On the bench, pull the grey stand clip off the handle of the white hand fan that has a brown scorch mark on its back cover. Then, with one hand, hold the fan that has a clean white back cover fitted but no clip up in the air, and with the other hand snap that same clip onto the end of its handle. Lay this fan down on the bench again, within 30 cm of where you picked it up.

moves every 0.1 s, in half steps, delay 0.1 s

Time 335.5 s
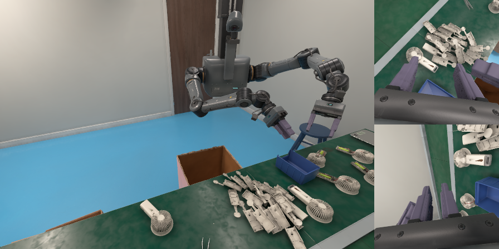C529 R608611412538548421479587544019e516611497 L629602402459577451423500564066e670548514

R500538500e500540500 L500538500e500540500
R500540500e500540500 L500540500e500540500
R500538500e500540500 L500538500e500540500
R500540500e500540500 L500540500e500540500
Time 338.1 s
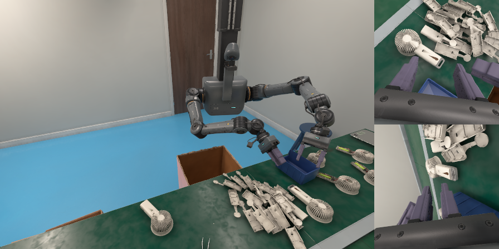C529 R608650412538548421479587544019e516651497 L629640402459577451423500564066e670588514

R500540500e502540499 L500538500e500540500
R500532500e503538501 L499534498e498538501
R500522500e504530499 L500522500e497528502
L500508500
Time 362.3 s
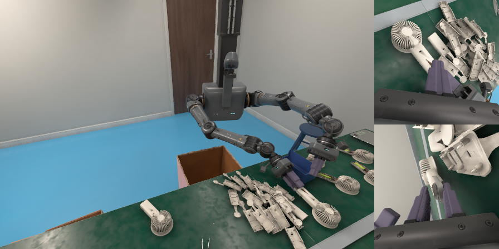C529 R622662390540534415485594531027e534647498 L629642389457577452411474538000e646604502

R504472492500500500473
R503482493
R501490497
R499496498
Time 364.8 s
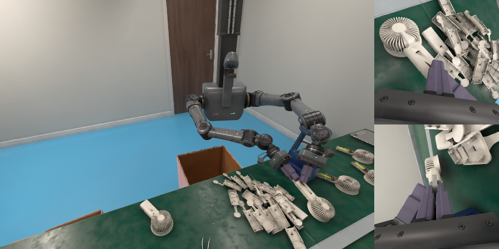C529 R619657397540537416483593533007e526649496 L622653390457575449411475538000e656606504

R504472495
hold
R504474495 L494532509
R502480496495500496500 L496524508506500498500
R501486497496500498500 L498516504503500498500
R502492499499500498500 L498508501502500499500
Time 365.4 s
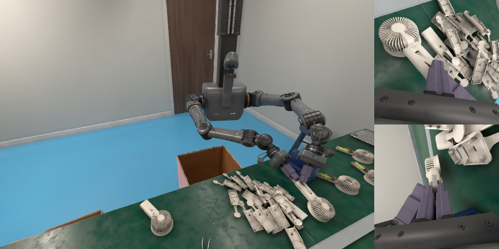C529 R619657396540537416483593533007e526649496 L622653390457575449411475538000e656606504

R500498500500500500500 L499502498500500500500
L501500494
L504500492
L505502489
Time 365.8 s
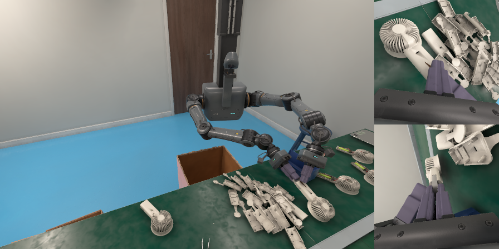C529 R619656396540537416483593533007e526649496 L622653389457574449411475538000e654606503

L505504489
R500500500 L503508493
R500498500 L500510500
R502492499499500498500 L498516504502502499500
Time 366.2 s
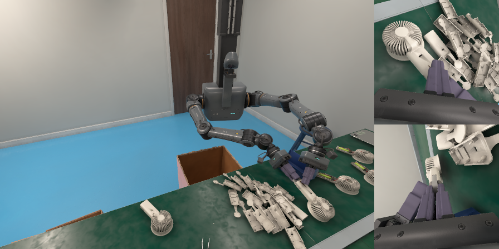C529 R619657396540538416483593533007e526649496 L623654387457574448411475538000e652608502

R503486498498500497500 L496522508506502498500
R504480495495500496500 L494528509
R504474495494500494500 L492534510506500498500
R507468493 L492540513
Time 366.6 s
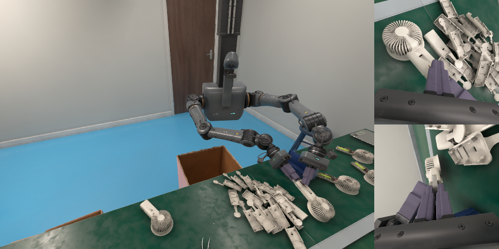C529 R619657396540537416482593533007e526649496 L623654387457574449411475538000e653607502

R508464490 L491546515
R506464491 L491548515
L493550514511502498500
hold
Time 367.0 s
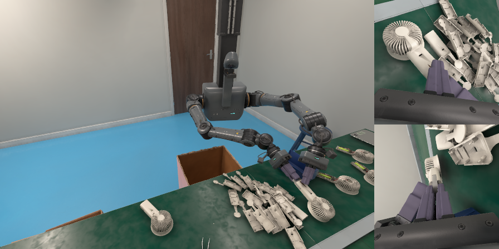C529 R619656396540538417482592534007e527648496 L623654388457573447411475538000e655607503

hold
hold
hold
R507462493 L488552515
R508460490 L488556518
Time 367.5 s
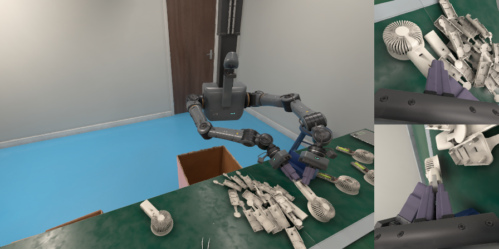C529 R619656396540539417482592534007e527648496 L623654388457573447411475538000e655607503

R508458490
hold
hold
R508456490 L486562519
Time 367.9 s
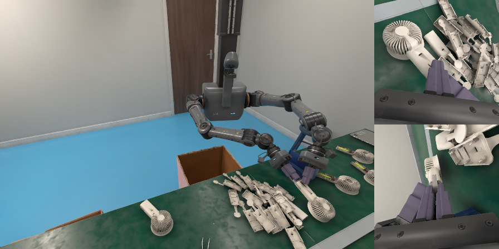C529 R619656396540539417481592535007e527648496 L623653388457573447411475538000e656607503

R508454490 L487566520
L489564519
hold
R508452490
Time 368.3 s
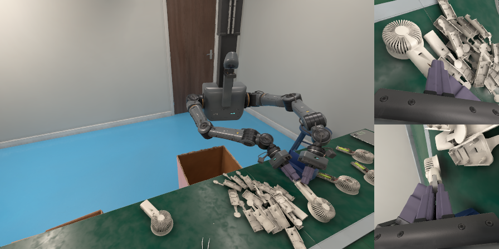C529 R619657396539540417481592535007e528647496 L623654388457573446411475538000e657607504

hold
hold
R507458496488502489500 L492558513
R504462499485502488500 L494552509
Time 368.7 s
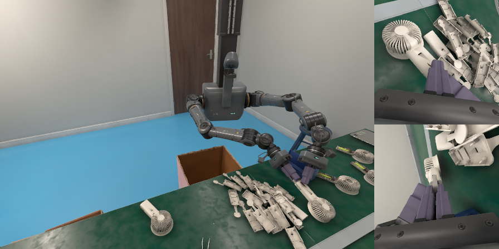C529 R619656396540540417481592535007e527648496 L623654388457573446411475538000e657607503

R501464502 L493548507
R501468504489500491500 L493544507
R501468504489500491500 L491542508
L493542507
